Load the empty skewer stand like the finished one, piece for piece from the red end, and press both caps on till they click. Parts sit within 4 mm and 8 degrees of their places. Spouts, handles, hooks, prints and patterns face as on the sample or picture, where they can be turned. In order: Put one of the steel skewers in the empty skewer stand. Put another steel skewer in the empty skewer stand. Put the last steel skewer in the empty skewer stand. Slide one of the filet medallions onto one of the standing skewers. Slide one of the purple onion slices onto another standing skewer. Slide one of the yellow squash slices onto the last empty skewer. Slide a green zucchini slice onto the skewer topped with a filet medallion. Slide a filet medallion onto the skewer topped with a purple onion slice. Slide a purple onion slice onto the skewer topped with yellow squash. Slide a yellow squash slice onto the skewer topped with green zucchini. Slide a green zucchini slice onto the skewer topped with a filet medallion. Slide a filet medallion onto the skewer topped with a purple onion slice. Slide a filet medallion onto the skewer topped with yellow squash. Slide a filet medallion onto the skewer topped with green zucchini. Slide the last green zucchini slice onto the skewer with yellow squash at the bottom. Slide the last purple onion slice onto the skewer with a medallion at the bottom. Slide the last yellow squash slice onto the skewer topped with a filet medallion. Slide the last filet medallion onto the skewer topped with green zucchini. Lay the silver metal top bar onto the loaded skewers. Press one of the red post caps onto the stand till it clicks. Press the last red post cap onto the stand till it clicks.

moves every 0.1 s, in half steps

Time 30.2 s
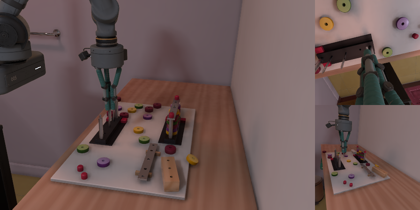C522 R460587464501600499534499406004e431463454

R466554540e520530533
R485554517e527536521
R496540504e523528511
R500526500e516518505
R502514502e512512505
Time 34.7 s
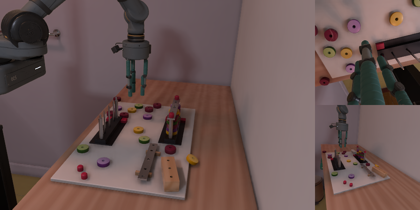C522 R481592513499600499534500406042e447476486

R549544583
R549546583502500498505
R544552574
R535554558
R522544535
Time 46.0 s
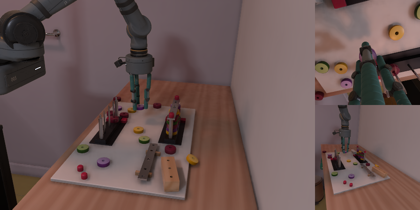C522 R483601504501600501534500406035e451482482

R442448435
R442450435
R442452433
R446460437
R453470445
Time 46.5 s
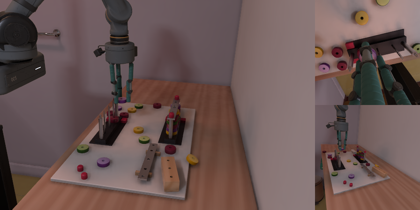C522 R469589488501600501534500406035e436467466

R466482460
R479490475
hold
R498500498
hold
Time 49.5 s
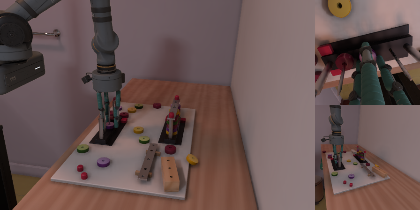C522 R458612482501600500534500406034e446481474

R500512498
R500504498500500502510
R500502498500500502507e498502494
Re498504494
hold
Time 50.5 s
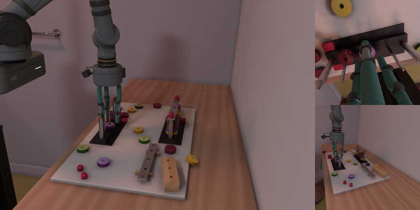C522 R458605482500600501534500406042e441475470

R510406501
R522414503498500500505
R548458505
R570510506500500502507
R579550508
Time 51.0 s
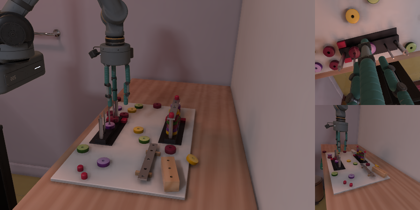C522 R465589482500600500534500406049e438468465

R572570506
R560572505
R550560505
R536542504500500496500
R524526503500500496503
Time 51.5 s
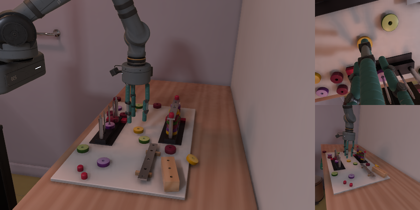C522 R482606484499600500534501406049e454483470

R510512501
R502504500
hold
R500500500500500500500
hold
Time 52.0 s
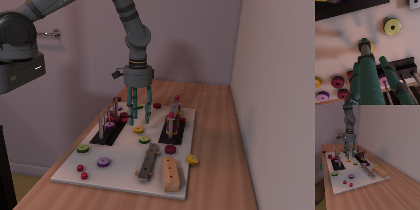C522 R484608484500600500534500406052e455484471

hold
hold
R502514500
R504530500
R504538500
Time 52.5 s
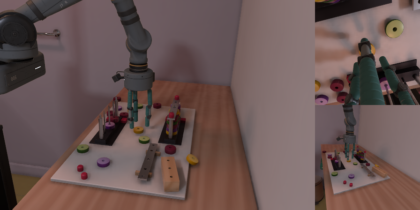C522 R484612484500600500534500406052e457487471

R502538500
R500528500
R500516500
hold
hold
R500500500
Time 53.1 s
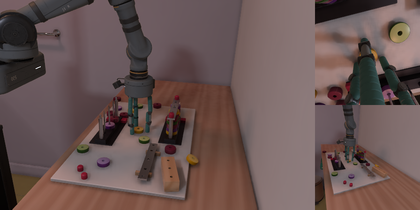C522 R485617484500600500534500406052e459491472

R500500500500500500480
hold
hold
hold
hold
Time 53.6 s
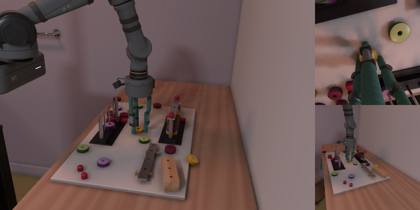C522 R485617484500600500534500406037e459491472

hold
R500500500500500500494
hold
R500492500
R498480500
R488460493
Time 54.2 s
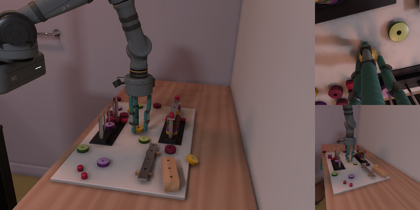C522 R485616484500600500534500406037e459490472

R473440481
R460430472
R448430465
R442432463
R440432461
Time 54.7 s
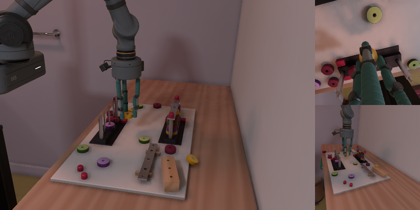C522 R475600478501600501534500406037e445473463

R442440461
R446450463
R456466468
R469482480
R483494489
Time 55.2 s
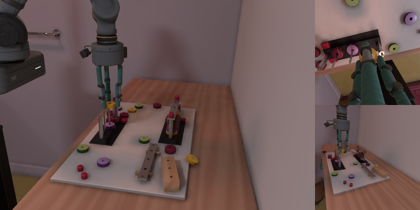C522 R461586468501600500534500406037e430463454

R494498496
hold
hold
R490506505
R478514509
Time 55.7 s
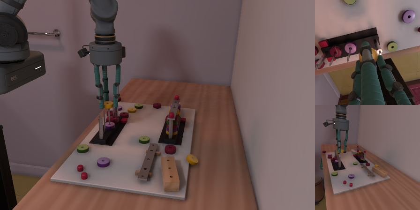C522 R459586468500600500534500406037e430463454

R478520509e501508510
R486524507e506516508
R492530502
R498534500
R500546500
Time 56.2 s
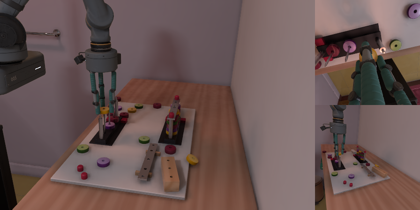C522 R456592470500600500534500406037e432466457

R498572498
R500588496
R502590496
R500578498
R498562498
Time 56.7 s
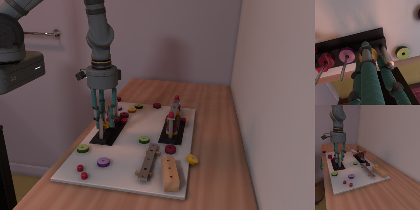C522 R456607470500600501534500406036e442476462

R498550498
R500544496
R500534498
hold
hold
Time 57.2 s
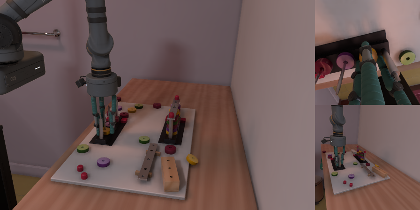C522 R456612470501600501534500406036e445480464

hold
R500526498498500502490
R500530498
Re494526494
Re490524493
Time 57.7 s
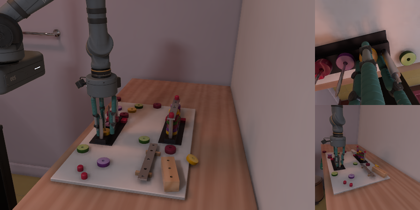C522 R456613470501600501534500406036e446481464

hold
hold
hold
hold
R498514498
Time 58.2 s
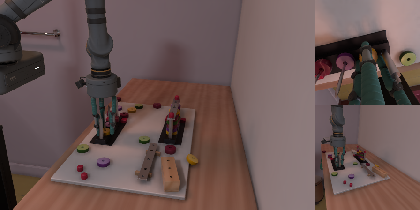C522 R456613470501600501534500406036e445481464

R498504498498500502510
R498502498498500502505
hold
Re483506487
R502498500
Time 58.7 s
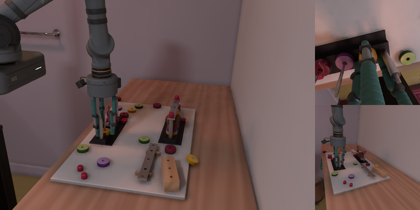C522 R455613469500600500534500406041e443481463

R500484500
R500468502
R500444502
R500422500
R500410498
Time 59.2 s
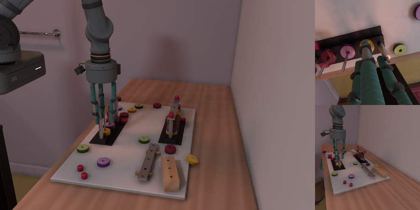C522 R455598469501600500534500406041e436472459

R506414498500500502504
R534446498
R566484494500500502506
R584524491
R586548491
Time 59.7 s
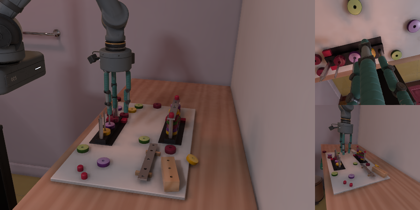C522 R469592468499600500534501406047e436469454

R582558491
R578560492
R572554494
R564548494500500496503
R546534495
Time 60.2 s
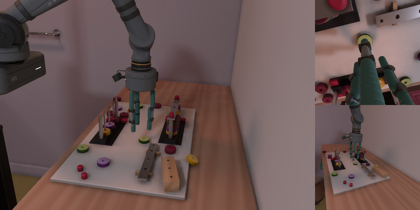C522 R488606466499600500534501406051e454484456

R526520497
R512508499
R504504500
hold
hold
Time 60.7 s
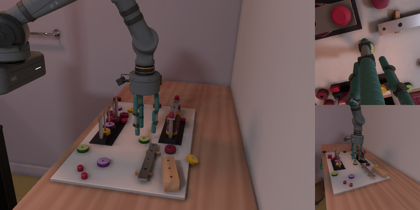C522 R490608466500600500534500406050e457487456

R500514500
R502528500
R502538502
R502538502
R502526500
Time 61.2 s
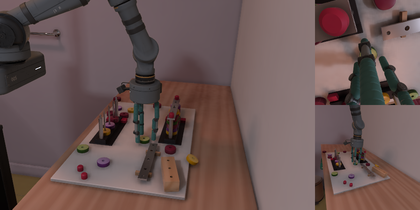C522 R491616466500600500534500406050e460492457

R500514498
R500506500
R500502500
hold
R498500500500500500481
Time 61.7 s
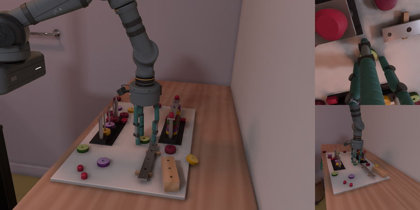C522 R491617466500600500534500406050e461493458

hold
R500500500
hold
hold
hold
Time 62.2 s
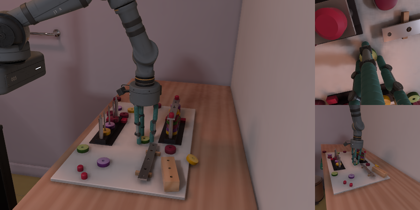C522 R491617466500600500534500406037e461493458

R500498500498500500494
R498484502
R492466506500500500500
R475446523
R458434540
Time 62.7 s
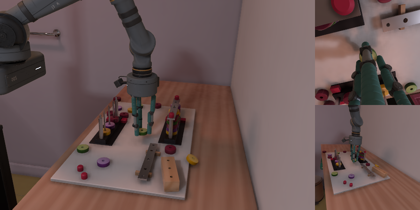C522 R489610468501600500534500406035e457487458

R445432555
R439436561
R439438561
R439440561e441460521
R441446557
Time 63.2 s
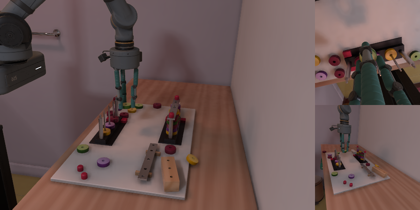C522 R473593484501600500534499406035e441472466

R447454551
R460470540
R475486525
R489496513
hold
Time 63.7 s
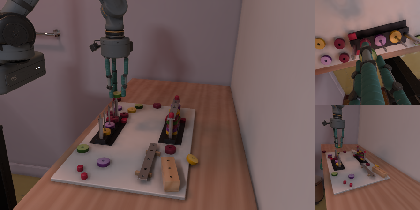C522 R464585493500600500534499406035e433467469

hold
hold
hold
R490508503
R480516505
R480522503
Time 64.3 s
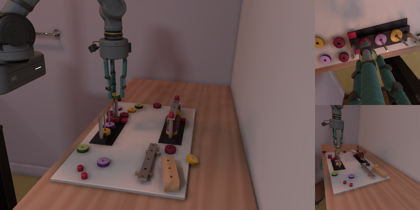C522 R463587493500600500534500406035e433468470

R488524503
R494524502
R498524504
R500528504
R498544502
